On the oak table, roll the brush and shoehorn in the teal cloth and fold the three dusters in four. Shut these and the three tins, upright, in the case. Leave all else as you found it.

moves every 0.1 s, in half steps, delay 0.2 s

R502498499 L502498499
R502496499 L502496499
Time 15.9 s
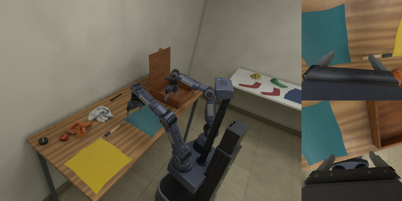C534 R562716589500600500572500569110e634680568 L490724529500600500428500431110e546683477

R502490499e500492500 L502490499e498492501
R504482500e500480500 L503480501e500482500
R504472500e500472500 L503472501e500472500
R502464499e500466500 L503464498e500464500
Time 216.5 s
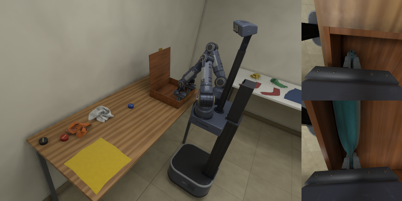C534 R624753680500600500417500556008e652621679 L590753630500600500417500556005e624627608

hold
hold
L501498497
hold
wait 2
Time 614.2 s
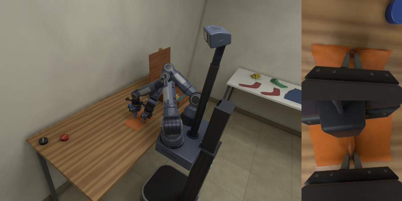C534 R508755549479597514556500583007e549653598 L489756562501600499555500583011e543647537

L501506497500500500494
R500504500 L499506498500500500495
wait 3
L501504497
hold
hold
L501506497
hold
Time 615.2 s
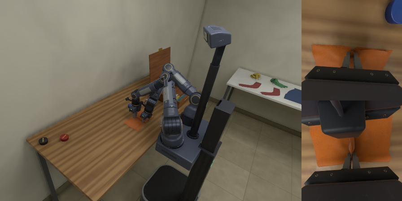C534 R508755549479597514556500583005e549653598 L489756562501600499556500583011e543646537

hold
hold
R500506500
hold
R500504500 L499504498
hold
L501506497
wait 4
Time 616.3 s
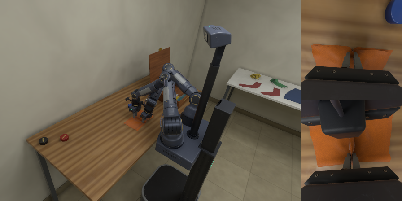C534 R508755549479597514556500583005e549653598 L489756562501600499556500583011e543646537

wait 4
L499504498
hold
R500506500 L501506497
hold
R500504500
hold
hold
hold
L499504498
hold
L501506497
hold
hold
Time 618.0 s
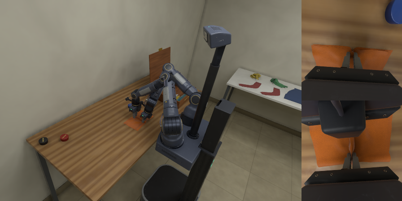C534 R508755549479597514556500583005e549653598 L489756562501600499556500583011e543647537

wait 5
R500506500 L499504498
hold
R502504499 L501506497
hold
hold
hold
R500506500
hold
R500504500 L499504498
hold
hold
L502498499
L501496497
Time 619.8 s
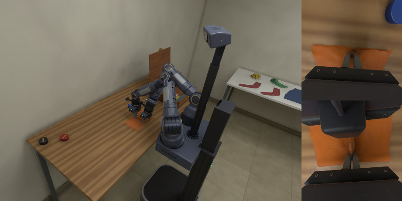C534 R508755549479597514556500583005e549653598 L489756562501600499556500583011e543647537

L499496498500500500510
L500496500500500500506
L504498502500500500512
L505498504
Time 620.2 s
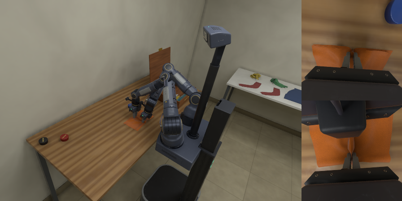C534 R508755549479597514556500583005e549653598 L489755562501600499556500583012e543646537

L505498504
hold
L502500499
L502500499
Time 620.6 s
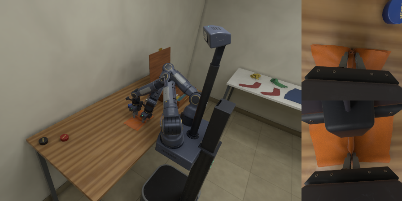C534 R508755549479597514556500583005e549653598 L490755563501600499556500583022e544646537

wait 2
L502500499
L501504497
L501506497
L501506497e491502501
L501508497
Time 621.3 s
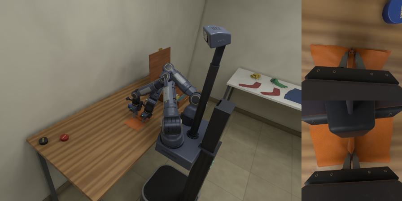C534 R508755549479597514556500583005e549653598 L490756563501600499556500583023e544647537

Le490500499
L501506497500498500493
L499506494
L498506492500500500490
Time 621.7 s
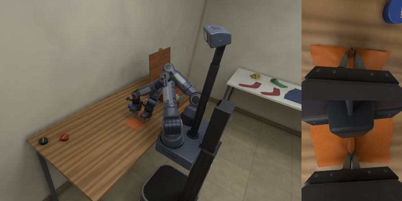C534 R508755549479597514556500583005e548653598 L490756563501600499555500583023e543646537

L497506490498500501490
L497504490498500501490
L498504492499500498494
L498506492499500498494
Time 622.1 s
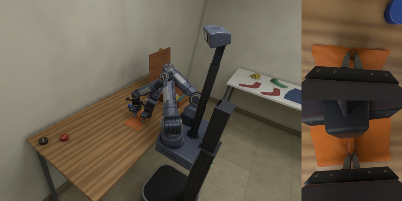C534 R508755549479597514556500583005e549653598 L489756562500600499555501583012e543646537

hold
hold
hold
L500504496500500500490
hold
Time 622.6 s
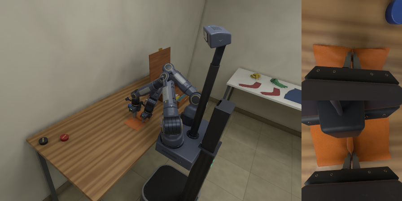C534 R508755549479597514556500583005e549653598 L489756562501600499555500583005e542646537

hold
R502502499
L500502496
R500500500 L500500496
R502498499 L501498497
R502490499 L501490497
R501482497 L501484497
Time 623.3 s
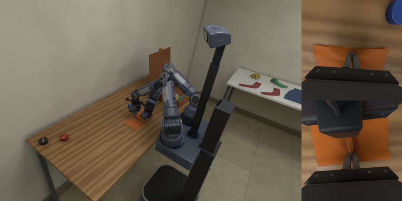C534 R508755549479597514556500583005e549653598 L489756561501600499555500583004e542645536

R501480497501500502495 L502480499
R501478497 L502478499
R502472499 L501470497
R502464499 L501464497
